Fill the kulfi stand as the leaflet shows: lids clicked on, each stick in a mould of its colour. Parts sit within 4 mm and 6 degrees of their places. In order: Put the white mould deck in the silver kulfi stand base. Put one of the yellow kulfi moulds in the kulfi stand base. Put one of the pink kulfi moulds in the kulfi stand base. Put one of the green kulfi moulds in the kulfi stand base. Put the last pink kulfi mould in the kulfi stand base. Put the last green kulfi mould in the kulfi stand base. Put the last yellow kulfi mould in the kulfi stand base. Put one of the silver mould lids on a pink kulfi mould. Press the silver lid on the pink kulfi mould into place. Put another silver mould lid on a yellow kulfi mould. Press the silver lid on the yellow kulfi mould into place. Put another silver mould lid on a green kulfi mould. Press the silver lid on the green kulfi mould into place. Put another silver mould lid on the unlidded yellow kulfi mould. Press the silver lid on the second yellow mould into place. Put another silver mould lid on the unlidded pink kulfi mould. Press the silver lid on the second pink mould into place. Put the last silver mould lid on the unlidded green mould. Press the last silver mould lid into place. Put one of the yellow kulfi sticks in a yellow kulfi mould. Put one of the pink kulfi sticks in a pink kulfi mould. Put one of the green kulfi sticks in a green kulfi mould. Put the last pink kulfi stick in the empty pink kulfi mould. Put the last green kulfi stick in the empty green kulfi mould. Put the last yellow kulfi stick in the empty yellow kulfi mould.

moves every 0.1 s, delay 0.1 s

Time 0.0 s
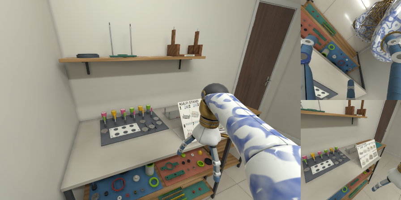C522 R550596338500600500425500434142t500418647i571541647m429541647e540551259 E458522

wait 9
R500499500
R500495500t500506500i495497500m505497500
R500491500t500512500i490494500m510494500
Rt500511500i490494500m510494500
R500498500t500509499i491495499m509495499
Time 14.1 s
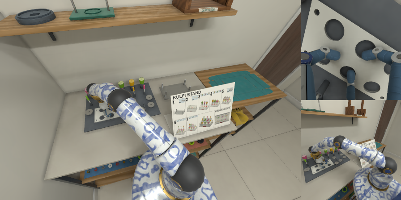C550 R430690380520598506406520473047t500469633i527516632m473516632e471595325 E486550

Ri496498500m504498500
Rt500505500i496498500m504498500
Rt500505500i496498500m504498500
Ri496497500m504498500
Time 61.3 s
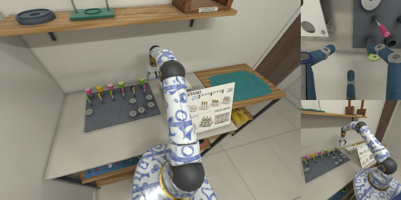C550 R502654436492595529404486522074t500455646i539523646m461522646e519574340 E486550

R446498491500502508500e483500497
R446498491499502509500e483502498
R447498491499502508500
R446498492500502508500
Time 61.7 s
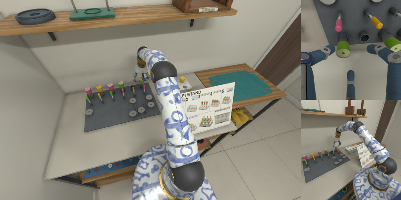C550 R478653432482594529407474526074t500455646i539523646m461522646e512574339 E486550

R446498492500502508500
R446498491500502508500
R447497491500502508500
R447498491499502508500
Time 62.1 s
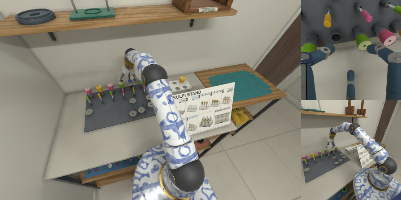C550 R454652429472592529411464529074t500455646i539523646m461522646e503577338 E486550

R446498491499502508500
R447498492500502508500
R450498492500502508500
R454498493500501507500
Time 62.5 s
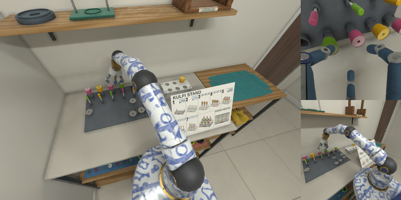C550 R430651425463588529417455532074t500455646i539523646m461522646e494583337 E486550

R463499495500501505500
R474499496
R487499498
hold
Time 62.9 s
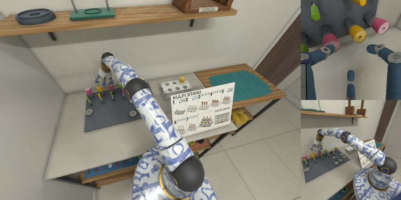C550 R414650422458586529421449534074t500455646i539523646m461522646e486592337 E486550

R500500500
hold
hold
hold
B500503500
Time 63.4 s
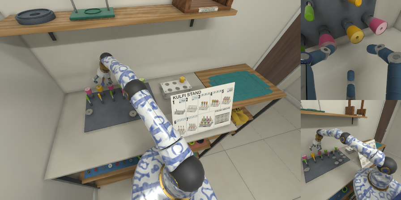C550 R413650422457586529421449534074t500455646i539523646m461522646e486593337 E486550

B500511500
B500522500
B500532501
B500539501
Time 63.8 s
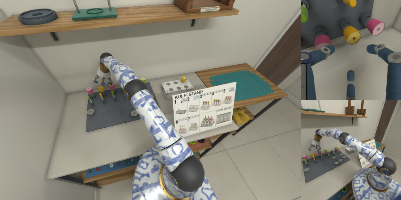C550 R413650422457585529421449534074t500455646i539523646m461522646e485593337 E486550

B500543501
B500543501
B500540501
B500533500
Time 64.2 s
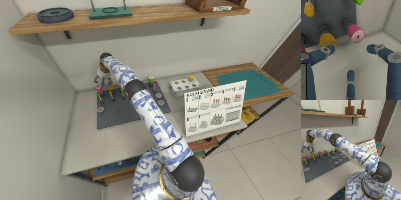C550 R413650422457586529421449534074t500455646i539523646m461522646e486593337 E486550

B500522500
B500511500
hold
hold
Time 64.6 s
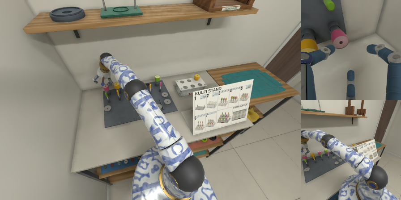C550 R413651422458586530421449534074t500455646i539523646m461522646e486593337 E486550

hold
hold
R502507502
R503513503
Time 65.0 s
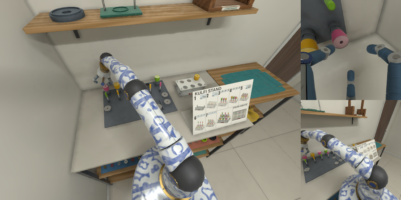C550 R413650422457586529421449534074t500455646i539523646m461522646e486593337 E486550

R502511503
hold
hold
hold
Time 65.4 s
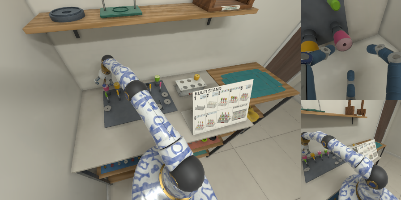C550 R414654423457586529421449534074t500455646i539523646m461522646e486595338 E486550

R500513498t500503500i498499500m502499500
R499527497500501499500t500505500i496498500m504498500
R499530498
R500525499500500500500t500505500i496498500m504498500
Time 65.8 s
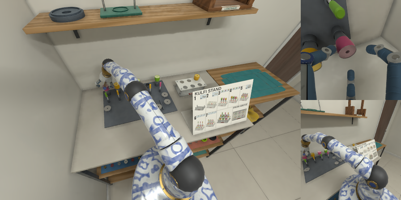C550 R413662423458586530421450534069t500458646i537521646m463521646e485596338 E486550

R501516499t500505500i496498500m504497500
R500507500t500505500i496498500m504497500
Rt500505500i496498500m504498500
R500500500t500505500i496497500m504498500
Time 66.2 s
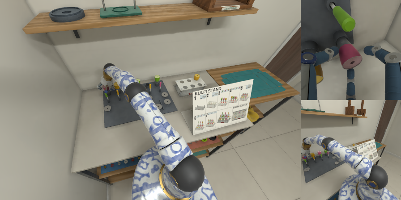C550 R413668422458586529421450534058t500464646i533519646m467519647e485599338 E486550

Rt500505500i496497500m504498500
Rt500505500i496498500m504498500
Rt500505500i496498500m504498500
Rt500505500i496498500m504498500
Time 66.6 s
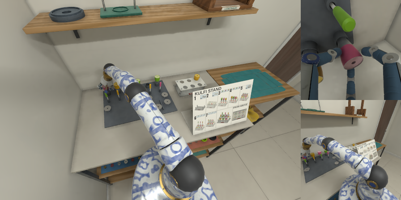C550 R413668422458586529421450534048t500470647i528516646m472516647e485599338 E486550

Rt500499500i496498500m504497500
Rt500502499i498499499m502498499
Rt500507497i492495497m509495497
Rt500514495i486492494m514493494
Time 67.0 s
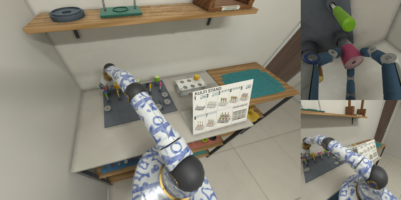C550 R413668422458586529421450534044t500471647i526515646m473515647e485599338 E486550

Rt500514495i484491493m516492493
hold
hold
R500487500
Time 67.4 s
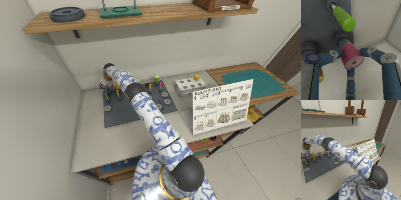C550 R413668422458586529421450534041t500473646i526514646m475514646e485599338 E486550

R500472500i484492494
R503459500499504500500
R508453501499507499500
R518452503498509499500
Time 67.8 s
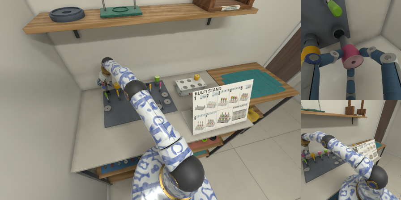C550 R414655423459586530422450538039t500475645i526513646m475514646e486594337 E486550

R529457504498509499500
R540466507498509498500
R546475507498509498500
R549484508498510499500
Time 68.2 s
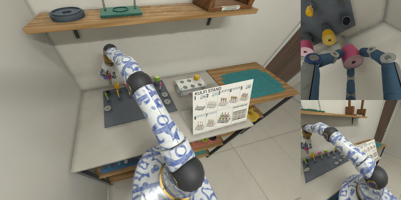C550 R428638425465588533427453549039t500475645i526513646m475514646e490582335 E486550

R552491508499510499500i483494494m515492494
R553496508499510498500
R552499508499509498500
R553502508499509499500
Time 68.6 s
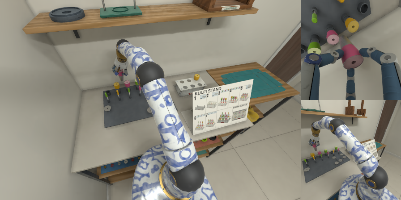C550 R451635428472589536434455560039t500475645i525514646m475514646e500570332 E486550

R553504508499510499500
R552504508499510499500
R552505508499510499500
R553505508500510499500
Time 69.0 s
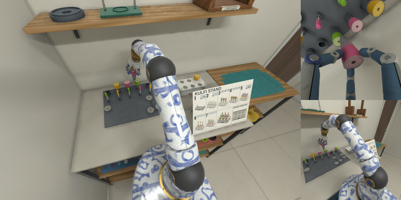C550 R474637432478590539443456570039t500475645i525514646m475514646e509565331 E486550

R553506508500510499500i483495494m516493494
R552506508500509499500
R551505508500509499500
R551505507500510499500
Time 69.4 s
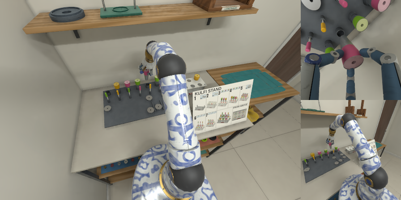C550 R497640436485590542453456577039t500475645i525514646m475514646e517563332 E486550

R552505508501510499500
R552506508501510500500t500509497m517493493
R552506508501510500500
R552505508501510499500
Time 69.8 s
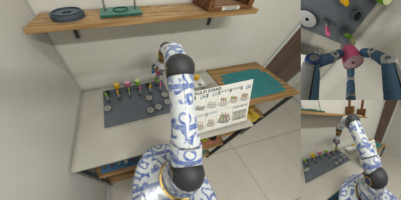C550 R519643439491589544465456583039t500475645i525515646m475514646e524563333 E486550

R553505508502509499500
R553506508502509500500
R553506508502510500500
R551506508502510500500
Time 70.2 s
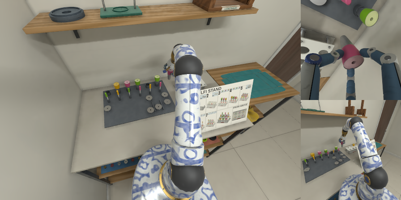C550 R543645443498588547477454586039t500475646i525515646m475514646e532566336 E486550

R551505508502510500500e515513508
R552506508502509500500m518494493
R551506508503509500500
R549505508503509500500
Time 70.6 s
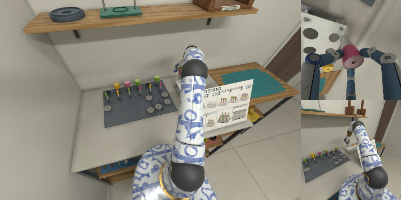C550 R565648446504587549489452587039t500476646i525515646m475515646e540572340 E486550

R544504507503508500500
R535504505
R525502503
R513501502
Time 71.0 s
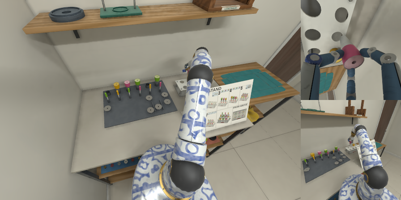C550 R583650449508586551497450586039t500476645i525515646m475515646e548580342 E486550

Rt500508497i482494493
hold
R499499499500501500500
hold
